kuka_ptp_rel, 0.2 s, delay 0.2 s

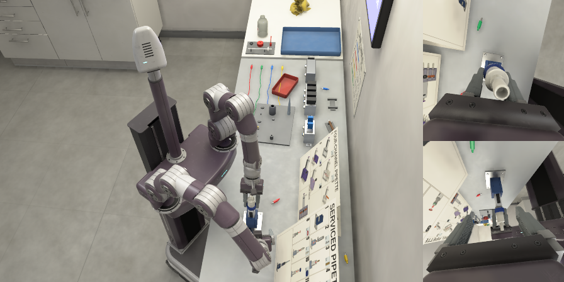R joints 0 41 29 71 -143 -77 29, 417 -55 226, -48 58 -66, -77 -64 -1, 94. L joints -15 -5 60 118 118 16 18, 296 70 166, 17 -30 -94, -87 -50 0, 42. Torso joints 778. Base. Camera 866 -647 1707, -47 44 -76, 76 64 -10

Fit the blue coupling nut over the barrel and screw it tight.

R: PTP_REL {A1 0.01, A2 -0.08, A3 0.04, A4 0.08, A5 0.01, A6 0.04, A7 -0.04}
L: PTP_REL {A1 1.14, A2 10.27, A3 -12.49, A4 1.51, A5 -21.56, A6 2.30, A7 1.10}
L: GRIP(31.8)
